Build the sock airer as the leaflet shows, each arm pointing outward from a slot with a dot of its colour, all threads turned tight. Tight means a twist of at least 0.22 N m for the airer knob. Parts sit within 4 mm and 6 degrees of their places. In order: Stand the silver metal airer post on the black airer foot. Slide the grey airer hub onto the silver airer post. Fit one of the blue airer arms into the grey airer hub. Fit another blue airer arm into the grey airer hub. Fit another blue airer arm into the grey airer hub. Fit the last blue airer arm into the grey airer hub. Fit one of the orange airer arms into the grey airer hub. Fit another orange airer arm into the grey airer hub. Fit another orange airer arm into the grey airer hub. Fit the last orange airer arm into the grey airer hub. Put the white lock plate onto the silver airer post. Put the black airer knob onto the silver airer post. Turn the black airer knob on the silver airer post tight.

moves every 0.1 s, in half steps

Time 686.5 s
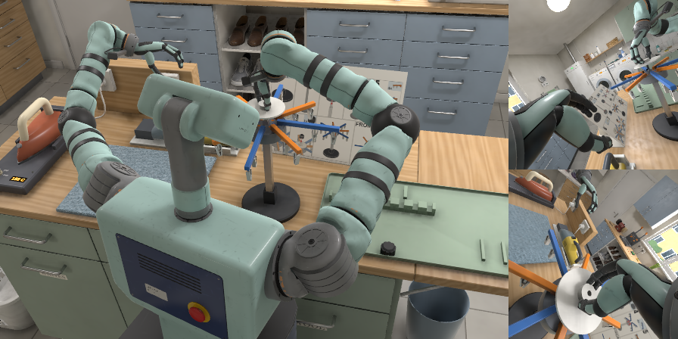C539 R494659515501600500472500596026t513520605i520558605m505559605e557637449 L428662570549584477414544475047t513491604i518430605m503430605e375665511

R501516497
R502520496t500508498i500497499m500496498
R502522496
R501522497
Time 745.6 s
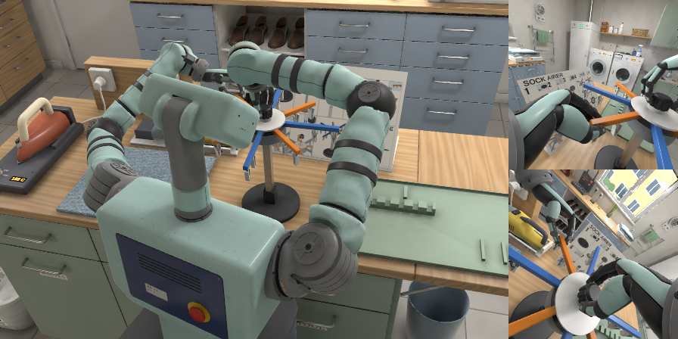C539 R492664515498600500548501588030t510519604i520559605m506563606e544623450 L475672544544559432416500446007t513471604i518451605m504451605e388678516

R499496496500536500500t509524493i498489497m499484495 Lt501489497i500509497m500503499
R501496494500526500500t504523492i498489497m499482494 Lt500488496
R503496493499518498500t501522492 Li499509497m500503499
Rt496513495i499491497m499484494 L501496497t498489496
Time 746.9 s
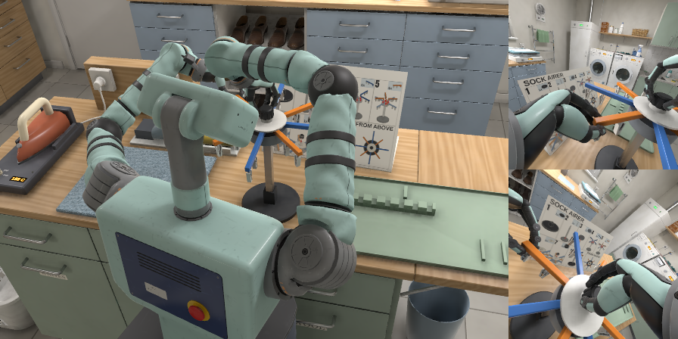C539 R492664516498600501586501551019t513527603i519552603m507563605e527615450 L475673545544559432416500446008t512472605i518451605m503451605e388678516

Rt500508498i499498500m498487496 Li499502499
R501498490500502500500t498503499m499490497 Lt501498500m501500500
Rt498501500i500501501m499491498 Lt501497499
Rt498500500i500502501m499492498 Lt501495499i500502500m500501500
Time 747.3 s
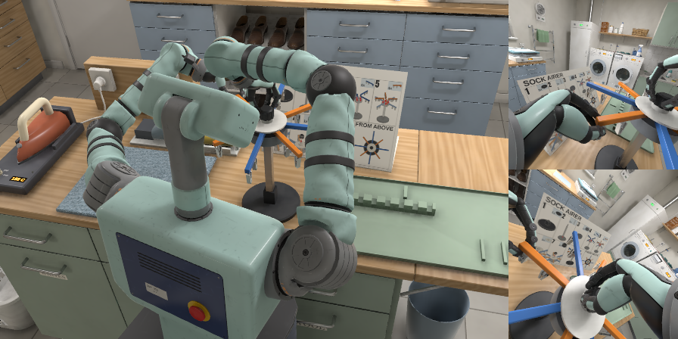C539 R492664516498600501587501550015t514528603i519551604m506561605e526614450 L475673545544559432416500446009t512473605i517451605m504451605e388678516

R501498490500492500500t499500500i500501500m500496499 Lm500502499
R502498492500478500500t500501500i500499500m500499500 Li500503499
R502498492500468500500t499500500i500500499m500501500
R502498492500464500500t499498500i500501500m500501500 Lt501497499
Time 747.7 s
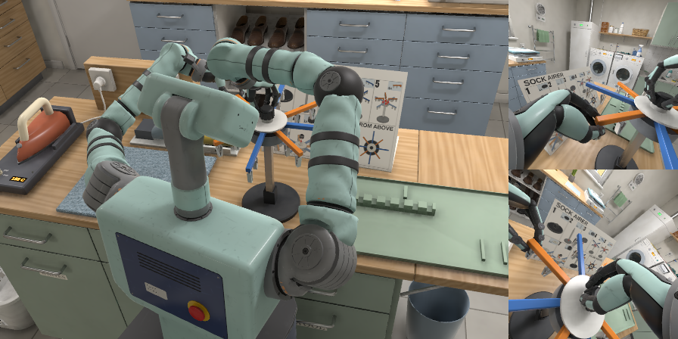C539 R492664516498600501579501562017t516528603i519552604m506564605e531616450 L475673545544559432416500446007t511472604i518451605m503452605e388678516

R502498492498464501500t498497500i500502500m500501500 Lm500499500
R503496493498468501500t498496500i500503500m500502499 Lt502498499
R504496495500472500500t497487501i500511501m500507500 Lt503496499m500501500
R506498494500472500500t496485501i500514501m499507500 Lt503493499i500504499
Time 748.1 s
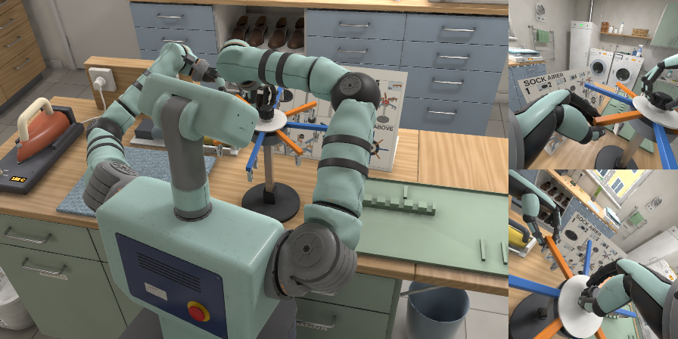C539 R492664516498600500562501579028t515522604i519557604m506567605e538619450 L475673545544559432416500446009t512472604i518451605m503451605e388678516

R504498495500464500500t496485500i501511501m499504500 Lt503490497i500507498m500503499
R503498498500452500500t498494500i501505500m500499500e546550508
R503498498500454500500t500499500i501501500m500496500 Lt502492498i500506498
R503498498501468502500t501502500 Lt502494498i499505498m500502499
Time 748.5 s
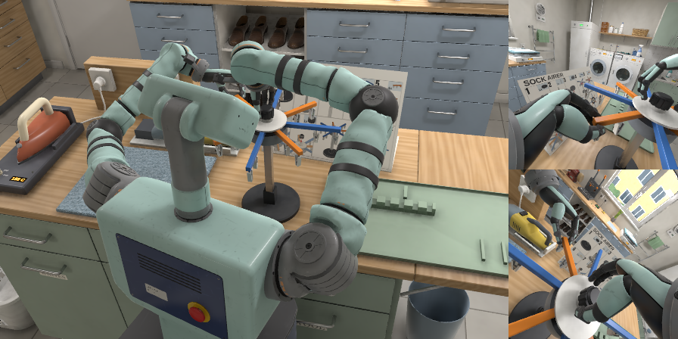C539 R493664516499600499534501594046t512510604i520567605m505569605e547627451 L475673545544559432416500446007t512471604i518451605m503451605e388678516

R499496496501482502500 Lt502495499i499504499m500501500
Lt502496499i500503499
R501496494 Li500503499
hold
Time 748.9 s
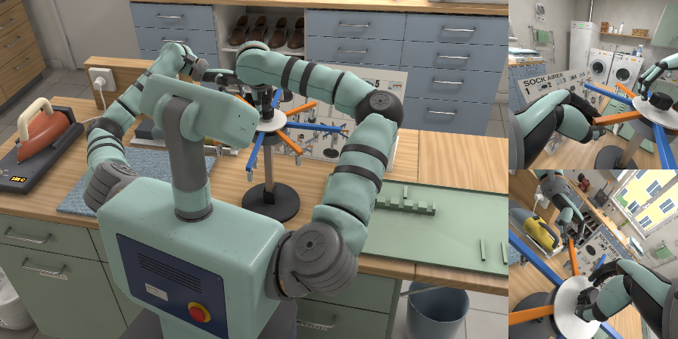C539 R493664516498600500526501596044t513511604i520568605m505567605e549629451 L475672545544559432416500446008t512472604i518451605m503451605e388678516

Lt502497499i500503499
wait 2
Lt502495499
Lt502493498i499504499m500501499
Lt502492498i499505499m500502499
hold
Lt501493498
Rt500503500i500497500m500497500 Lt501495499i500504499
Rt500508500i500492500m500492500 Lt501496499i500503499m500501500
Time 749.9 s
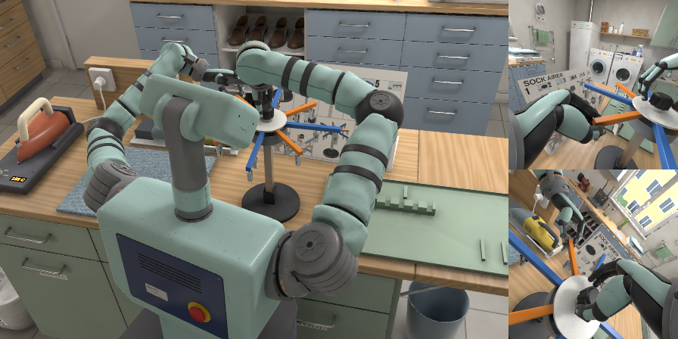C539 R493664516498600499527501596041t513512604i520566605m505565605e549629451 L475672545544559432416500446008t513472604i517451606m503452605e388678516

Rt500503500i500499500m500499499
Rt500512499i499496500m500496499 Lt501497499i500502499
Rt501523494i499492498m500492497 Lm500500499
Rt503531490i498486497m499487496 Lt501498500
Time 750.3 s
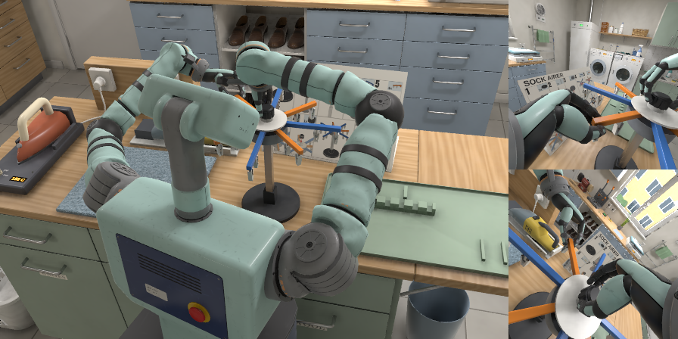C539 R493664515498600499527501596028t514520604i519558604m505562604e549629451 L475672545544559432416500446009t513472604i517450606m503451605e388678516

Lt501497500i500504499
Rt501528489i499490497m499482494 Lt501494498i500506498m501503499
Rt499527490i499490498m500481494 Lt501492498i500507498
R505496497500510500500m500480494 Lt501495498i500506498
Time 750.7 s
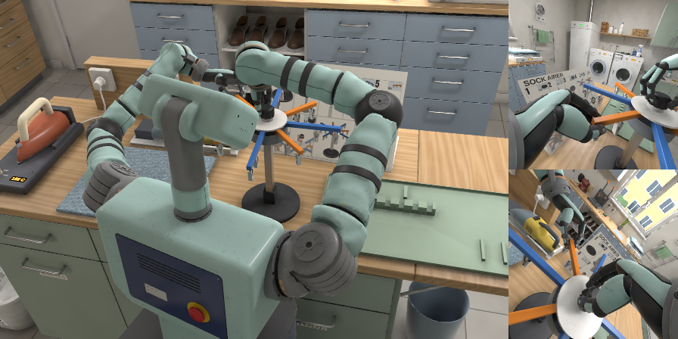C539 R492664516498600499527501596020t516523603i519551603m505560605e549629451 L475672545544559432416500446007t513471604i518450606m504451605e388678516

R508498497500522500500i500493498 Lm500503499
R509498499500530500500t497521492i500497499m500486495 Lt500496499
R511498498500534500500t496515496i500501501m500489497 Lt500495499
R511498498500532500500t495510497i500504501m500491497 Lt500494498i499507498
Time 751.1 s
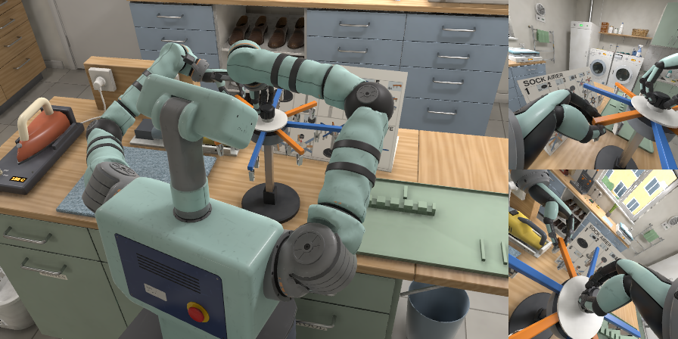C539 R492664516497600500548501588018t516525603i519551604m505560605e545625451 L475672544544559432416500446008t513472604i518451606m504451605e388678516

R509498496500528500500t493503499i501506501m500494498
R509498496500522500500t493501500i501505501m500495499 Lt500494498i500505498
R509498496499516498500t495501499m500496499 Lt500495499m500501500
R509498496501510497500t494506498i500499500m499494498
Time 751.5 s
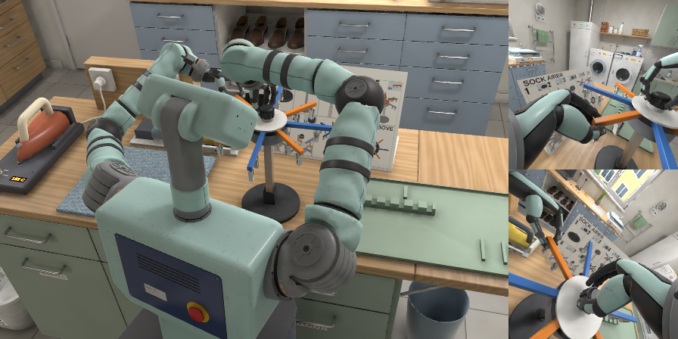C539 R493664516498600500560502580025t515520604i520556605m506559605e540621450 L475672544544559432416500446008t513472604i518451605m504451605e388678516

R507498496502504499500t495511497i499497499m499493498 Lt500493498m500502499
Rt496517495i499494498m499491497 Lt500494498
Rt496521494i499494498m499489496 Lm500501499
R507498493500498500500t497515496i500497499m499491497 Lt500495499
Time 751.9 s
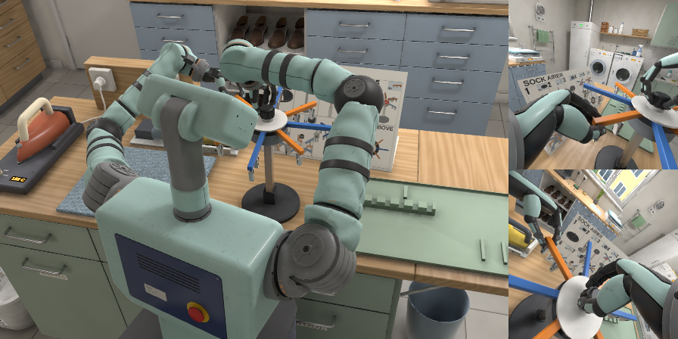C539 R493664516498600500560501580021t515522604i519552603m506559605e540621450 L475672544544559432416500446008t513472604i518451605m504451605e388678516

R507498493500484500500t499504499i500501500m500497499 Lt500493498m500502499
R509498492500470500500t500498500i500503501m500501500 Lt500492497i499506498
R510498493500464500500t499497500i500503501m500501500
R509498492500464500500t497497500i500503501m500502500 Lt500492498
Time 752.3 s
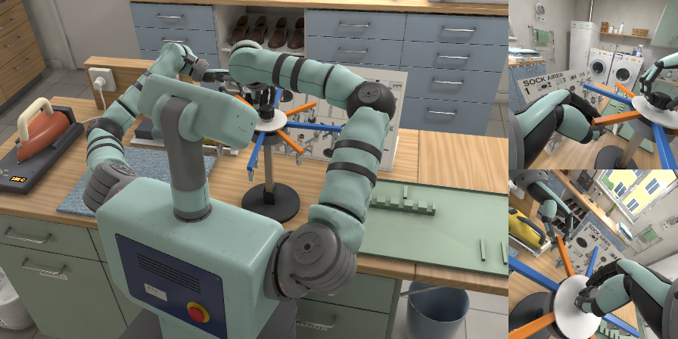C539 R493664516498600500542501591027t520519604i519555604m506561605e545624450 L475672544544559432416500446007t513472604i518451605m504452605e388678516

R506498491500466500500t495497500i500503500m500502500 Lt501490497i500507498m500503499
R506498494500470500500t495495500i500508500m500506500 Lt501488496i500509497
R503498493500472500500t494494500i500510500 Li500508497
R503498493500470500500t494494500i500510500e524536503 Lt501490497i499507498
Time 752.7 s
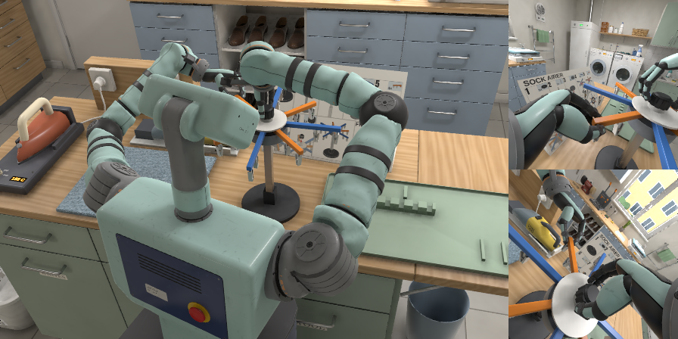C539 R494664515498600499520501598041t514512604i520565605m506566605e551630450 L475672544544559432416500446007t513471604i518452605m503452605e388678516

R504498492500458500500t496497500i500504500 Lt501491497i499506498m500502499
R506498491500450500500t499500500 Lt501492498
R504498492500460500500t501501500
R503496493500474500500 Lt500493498i500505498
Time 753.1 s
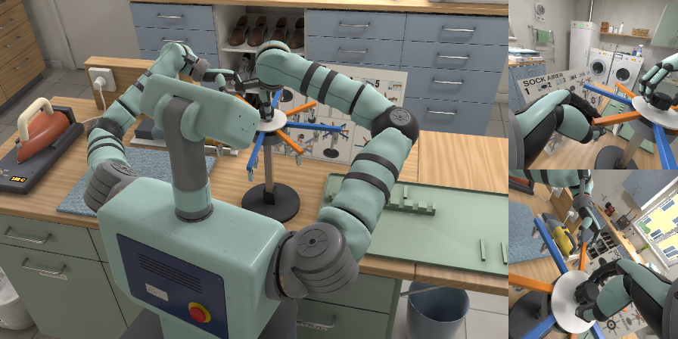C539 R495664514499600498490501599044t512511604i520567605m506567605e557638450 L475672544544559432416500446007t513472604i518452605m503452605e388678516

Li500504499m500501500
Lt501494498
R501498497501500502500
R502498496 Lt500495499
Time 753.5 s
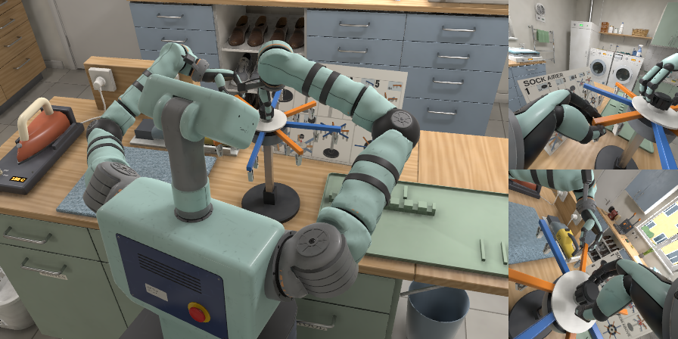C539 R495664514498600499487501599044t512511604i520567605m506567605e558640450 L475672544544559432416500446008t513472604i518451606m503452605e388678516

Li500503499m500501500
Rt500503500i500498500m500498500 Lt500495499
Rt500508500i500492500m500492500 Lt500496499
Rt500503500i500499501m500499500 Lt500497499i500502499m500500499
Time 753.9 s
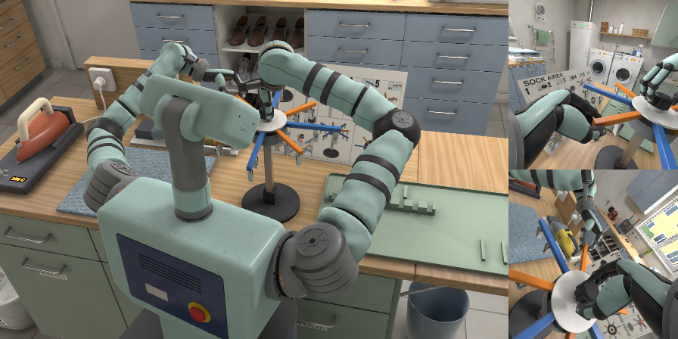C539 R495664514498600499487501599035t513515604i520563605m506563605e558640450 L475672544544559432416500446008t513473605i518451606m503452605e388678516

Rt501513498i500495500m499494499
Rt502523494i499489498m499490497 Lt500497499
Rt503531489i499484496m499486495 Lt501495499i499503499
R499496496500502500500t503528490m500487495 Lt501491498i499505499m500502500
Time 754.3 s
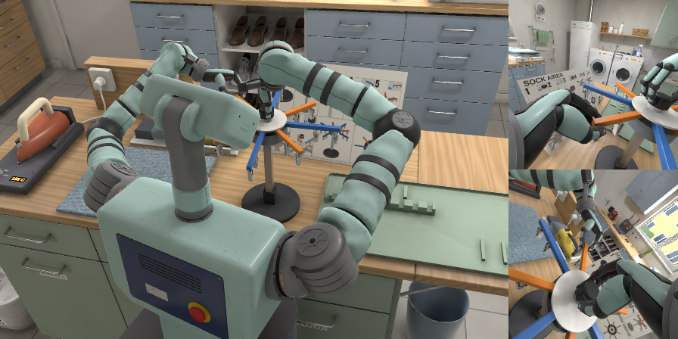C539 R495664514498600499487501599030t513520604i520563605m505561605e558640450 L475672544544559432416500446008t513472604i518451605m503451604e388678516

R499496496500510500500t503530489i498482496m500484495 Lt501488497i499507498m500503500
R499496496500520500500 Lm500503499
R502496496500528500500t504530488 Lt501492498i500506498
R502496496500532500500t505531488 Lt501494498i500505498m500502499
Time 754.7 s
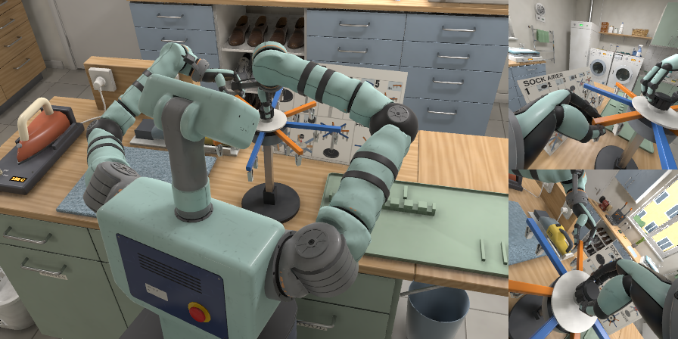C539 R495664514498600499503501600029t509520604i521561605m505561605e556636450 L475672544544559432416500446007t513472605i518451606m503452605e388678516

R499496496500532500500t507530489 Lt501496499i500504499m500501500
R502496496500528500500t508528490i498485496m499485495 Lt500496499i500503499
R502496496500522500500t510526491i497487496m499487495 Lt500497499i500502499
R502496496500516500500t511523493i497489497m499488496 Lm500500499
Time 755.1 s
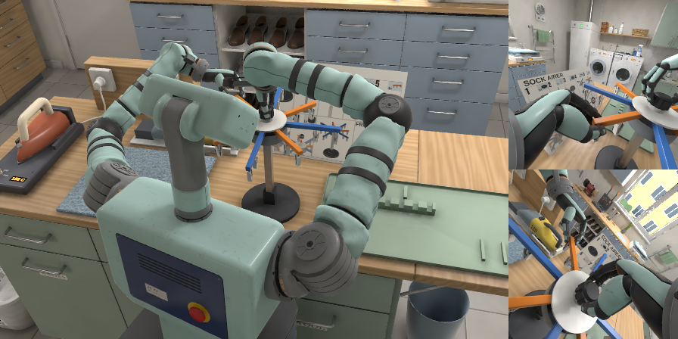C539 R495664514498600499522501598029t507520604i521561605m505561605e553631449 L475672545544559432416500446008t513472605i518451606m503452605e388678516

R502496496500510500500t512521494m500489496 Lt500498499
R501496494t512520495i498490498m500490497 Li500502500
Lt501495499i500503499m500501500
Lt501491497i500506498m501503499
R499498496500504500500 Lt502489497i499507498
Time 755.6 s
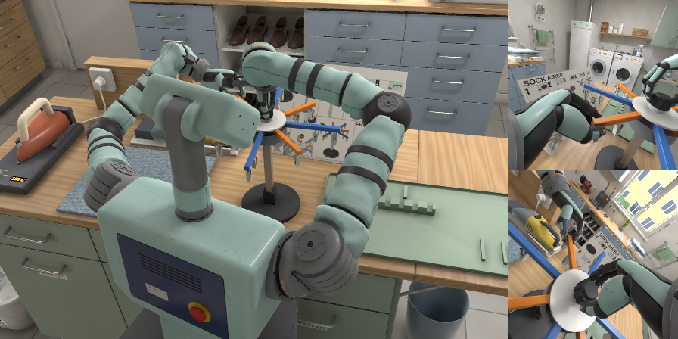C539 R495664514498600499524501597029t510520604i521562605m505560605e552629449 L475672545544559432416500446008t512472604i518451605m503452605e388678516

R499498496500514500500t510521494i497487497 Li499506498
R499496496499524498500t511522493 Lt502491497
R498496497499530498500t511524492i497485497m500490497 Lt502492498
R498496497500530500500t512525491i497485496 Li500505498
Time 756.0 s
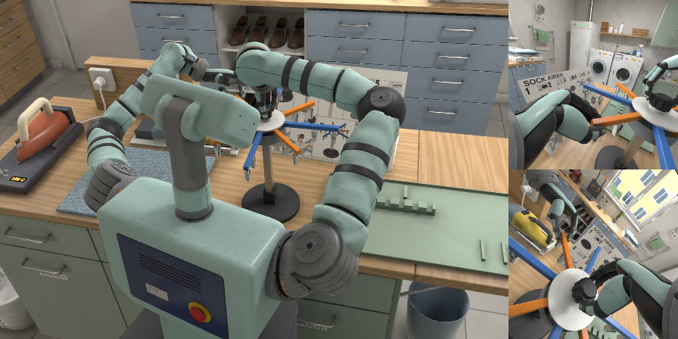C539 R495664514498600499538502592027t511520604i520562605m505557604e548625449 L475672545544559432416500446007t512472604i517452605m504452604e388678516

R499496496502524499500m499494498e479488504 Lt503492498
R499496496503518501500t510523492 Lt503492498i500504499m500502500
R498496497501510502500t510520493m500498499
R499496498t510519494i497486496m501500500
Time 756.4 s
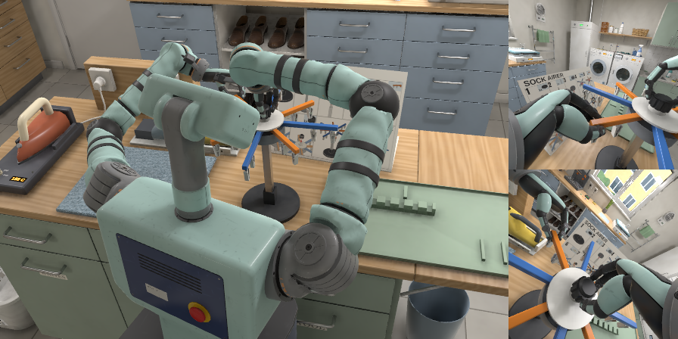C539 R495664513498600500550501587024t511522604i520562605m504554603e546623449 L475672545544559432416500446007t512472604i518452605m504452605e388678516

R499496498500502500500t510517495i497488497 Lt503493498i500504499
Rt510516495m500501500 Lt503495499i500503499m500501499
Rt508512497m500499500 Lt502496499i500502499
Rt506509498i500492499 Lt502497500i500501500
R499496498500498500500t502503500i500497500m500499500 Lm500501500
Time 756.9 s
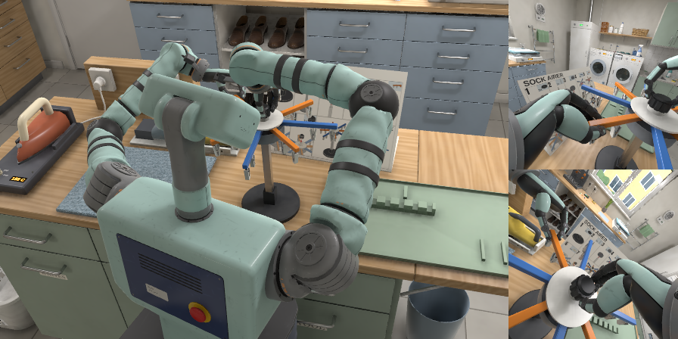C539 R495664513498600500550501587023t513523604i518562605m505554603e545623449 L475672545544559432416500446008t513473605i518451605m504451605e388678516

R497496499500496500500t500500499i500501500m500501500 Lt502495499i500502499
R496496498500492500500t500499500i500501500m500502500 Lt501496499i500502499
R498496497500486500500t501499500i500502500m500503500
R501496497500476500500t501498500i500502500m500503500 Lt501497499i500501500
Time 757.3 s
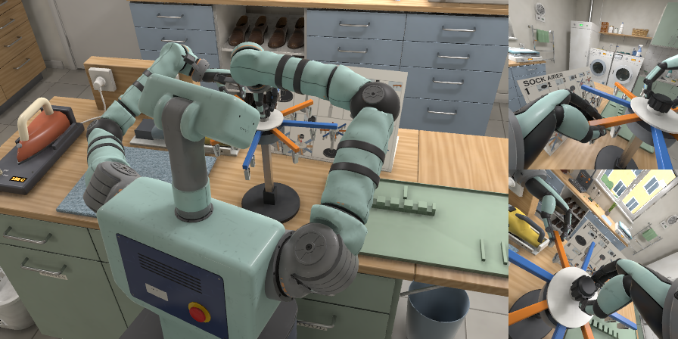C539 R495664514498600499544501590028t512521604i518565605m505556603e547624449 L475672544544559432416500446009t513473605i518451605m504451605e388678516

R501498497500462500500t501493500i500505500m500507501
R499498498501442502500t501490500i501507500m500511501 Lt500498500
R499498498501428502500t500493501i502505500m501511502
R500498500500422500500i502501500 Lm499500500
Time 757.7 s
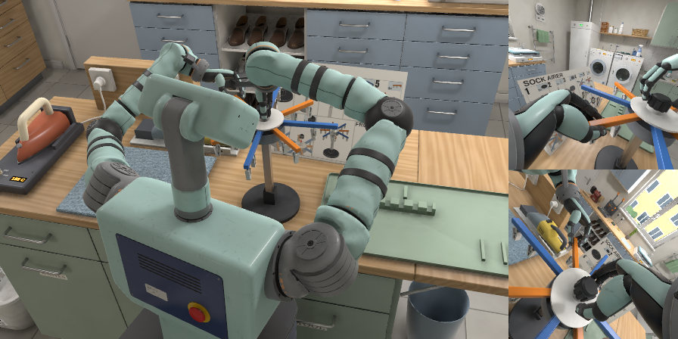C539 R494664514498600499505501600044t513512604i519571605m505567605e555635450 L475672544544559432416500446009t513473605i518451606m504451605e388678516

R498496501500420500500i501497500m500501500e526578509 Lt500498499
R497496499500420500500i500496500m500498500
R496498498500422500500
R497498499501440502500i500498500m500499500
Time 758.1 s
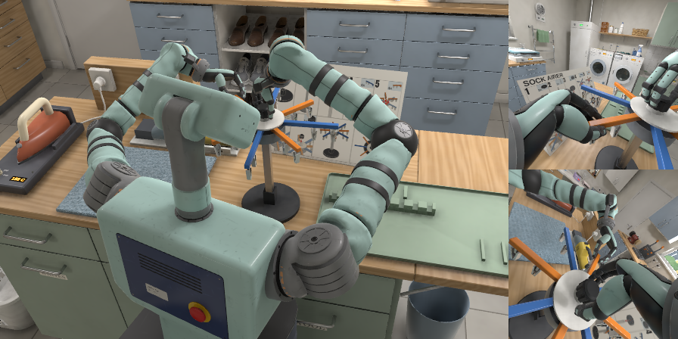C539 R494664515500600498447502585044t513511605i520568605m506568605e558648452 L475672544544559432416500446009t513473605i518451606m503451605e388678516

R497498499501462502500
hold
R501498494500496500500 Lm501500500
hold
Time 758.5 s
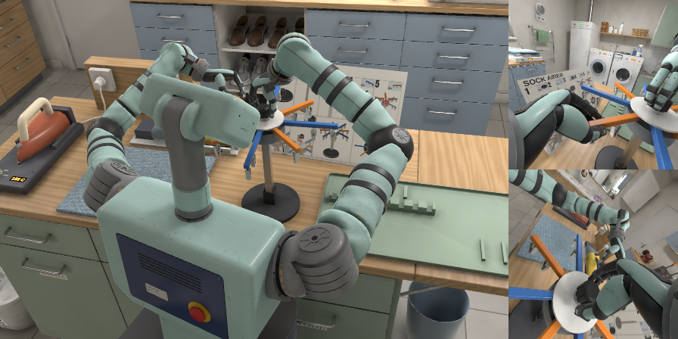C539 R493664515499600498433501575043t513511605i520567605m506567605e557651453 L475672544544559432416500446009t513473605i518451606m503451605e388678516

hold
R499498498502500499500t500502500i500498500m500498500
R497498499504500499500t500505500i500495500m500495500
R499498498i500495500 Lt500497499
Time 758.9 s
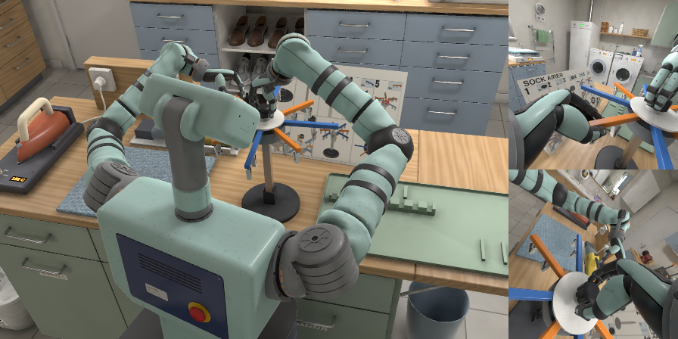C539 R493664515500600499433500575040t513513605i520565606m506565605e557652453 L475672544544559432416500446010t513473605i518451606m504451606e388678516

R501498497502500499500t500504500i500495500m500495500
Rt500504500i500495500m500498500
Rt500501500i500499500m500499500 Lt501496499i500503499m500501499
Rt501513497i499494499m500494498 Lt501495499m500502499
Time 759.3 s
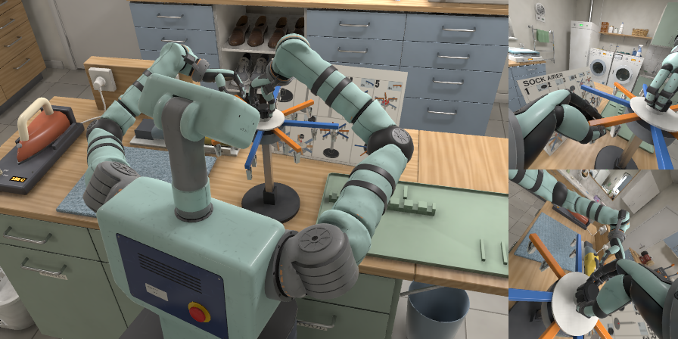C539 R493664515500600500433500575033t513516605i520561606m506562605e557652453 L475672544544559432416500446009t513473604i518451606m504451605e388678516

R501498497500502500500t502525492i499489497m499488496
R501498497500510500500t503533487i498484495m499484494 Lt501494499i499504499
R501496494501520502500t503531488
R501496494501526502500t504531488i498483495m499482494
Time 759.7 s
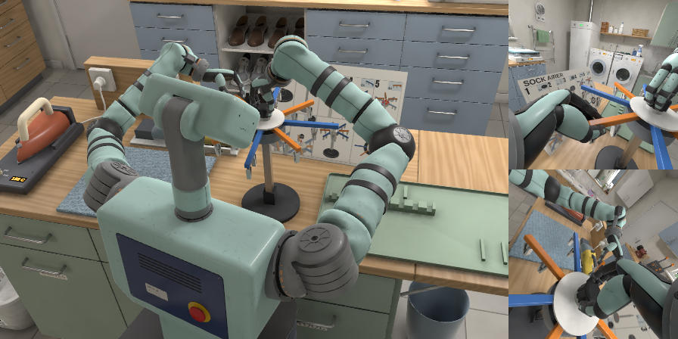C539 R493664515499600500441499581029t510519604i520559605m505562605e558651453 L475672545544559432416500446008t513472605i518451606m504451605e388678516

R501496497500528500500t505530489i498485496m499483494 Lt500497499i500504499m500501500
R501496497500526500500t507527491i498487496m500485495 Li500503499
R501496497500522500500t508523493i498490497m500487496 Lt500498500
R501496497500516500500t509518495i499492498m500490497 Lt500499500
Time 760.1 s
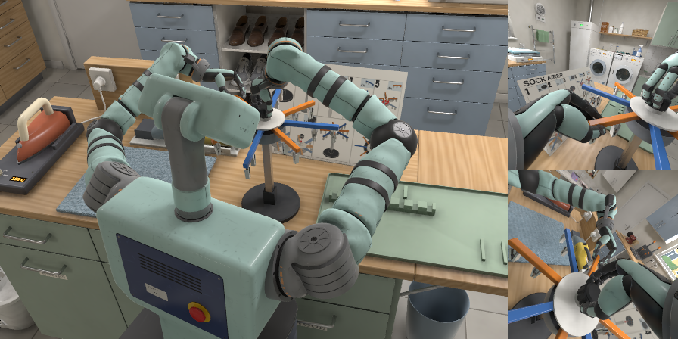C539 R493664515499600500456500590030t507518604i520558605m506562605e558647452 L475672544544559432416500446009t513472605i518450606m504450606e388678516

R502496496502512499500t510515497i499494499m499491498 Li500503499
Rt511513498i498496499m499492498
Ri498495499 Li500502499
Rt510515497i498494499m500491498
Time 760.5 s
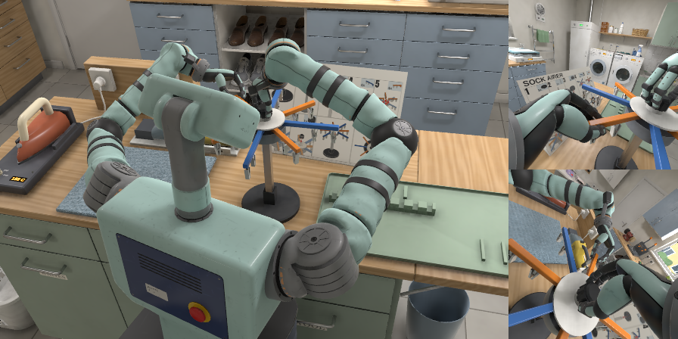C539 R493664515500600501459499591030t514518605i520558605m505562605e558646452 L475672544544559432416500446009t513472605i518450606m504451606e388678516

Rt508520495i498491498m500489497
Rt502520494i498491498m500488496
hold
Rt500515496i498493498m500490497
R501496497500498500500t500506499i500497499m500496499
R502496496500494500500t501499500i500501500m500501500
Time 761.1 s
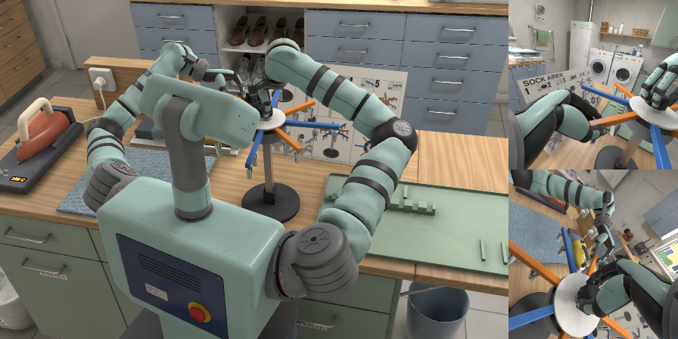C539 R493664515500600500459500591029t516519604i520558605m505562605e558646452 L475672544544559432416500446009t513472605i518450606m504451606e388678516

R503496498500488500500t501499500 Lt500499499
R504496499500480500500t500498500i500502500m500502500
R504496499500480500500t500498500i500502500m500502500
R504496499500484500500t500497500i500503500m500503500 Lt500497499i500503499
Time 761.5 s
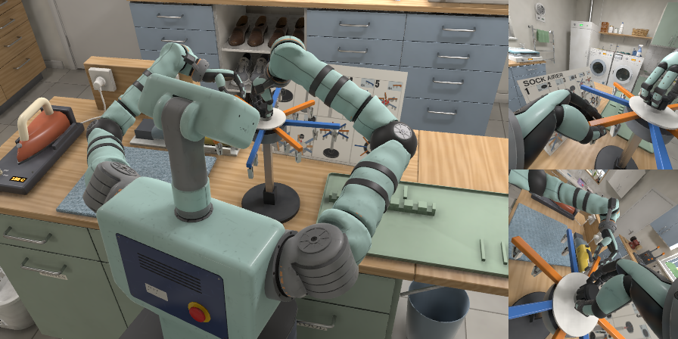C539 R493664516500600500448500585034t516516605i521561605m505564606e558648452 L475672544544559432416500446009t513473604i518450606m504451606e388678516

Ri500503500m500501500 Lt500492499i500505499m500502499
R502496496i500501500 Lt501490497i499506498
Lm500503498
Rt499500500i500501500 Lt500494498i500505498m500502499
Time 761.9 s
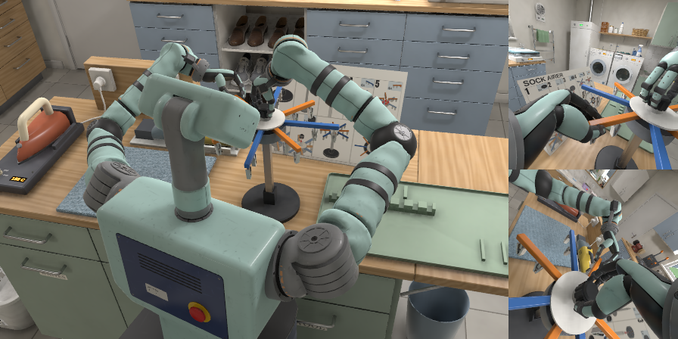C539 R494664516500600500445500583038t517514605i521563605m505566606e558649452 L475672544544559432416500446007t513471604i517451605m504451605e388678516

Rt496502500i499498500m501497500 Lt500496499i500503499m500501499
R502498496t496505500i499495500m501494500
R503498498 Lt500495499i500504499
Rt499500500i500501500 Lt500494499
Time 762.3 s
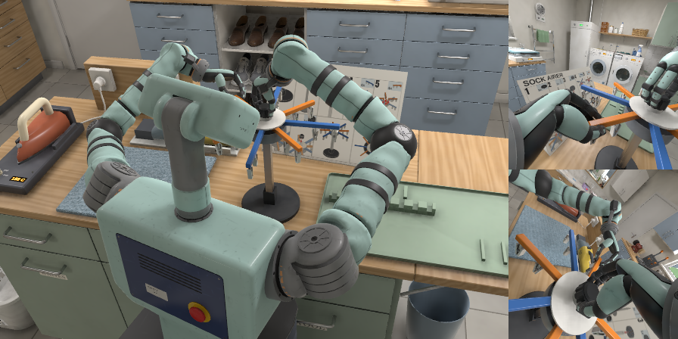C539 R494664516500600500445500583034t513516605i520562606m506562606e558649452 L475672544544559432416500446008t513472604i518451606m504451605e388678516

Rt501511498i500495499m500495498
Rt502524493i499488497m499489496 Lt500495499
Rt502527491i499486496m499488495 Lt500496499i499503499m500501500
Rt502523493i498488497m499490496 Lt500497499
Rt502524493i498487497m500488496 Lt500498499
Rt503524493 Li500502499m500501500
Rt503528491i498485497m500487496
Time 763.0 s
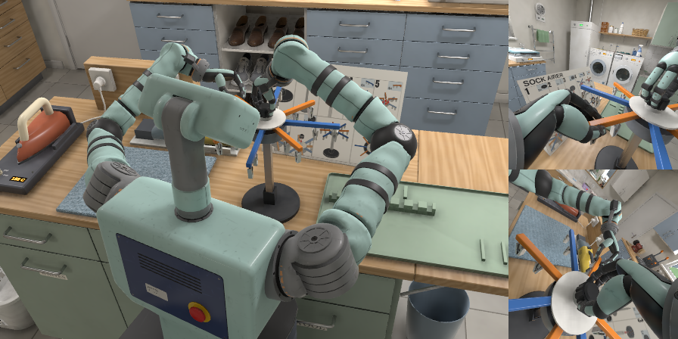C539 R494664516500600500445500583030t513518604i521560605m505561605e558649452 L475672544544559432416500446009t513472604i518450605m503451606e388678516

Rt504530490i498484496m500486495
Rt504530489m500485495 Lt500496499i500504499
Rt504531488i497484495 Lt501494499i500505499m500502499
R502496496500508500500i497483495
R502496496500520500500t504532488m499484494
R501496497500524500500 Lt500496499i500504499m500501500
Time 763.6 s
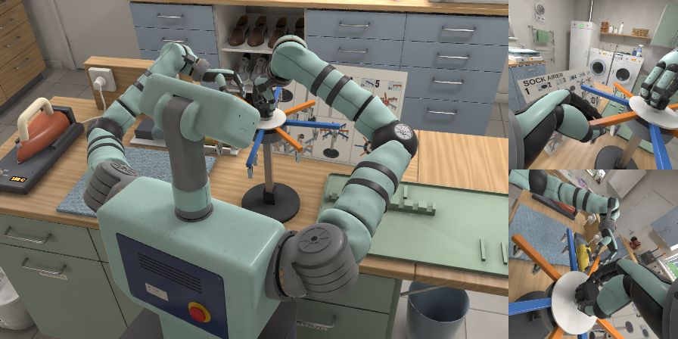C539 R494664516500600500451500587030t511518604i520560605m505561605e558648452 L475672545544559432416500446008t513472605i518451606m503451605e388678516

R499496496500524500500e497492499 Lt500497499i500503499
R501496497500518500500t507532488 Lt500498499
R501496497500510500500 Lm500501499
Rt510530489i497484495m500485494 Lt500499499i499503499
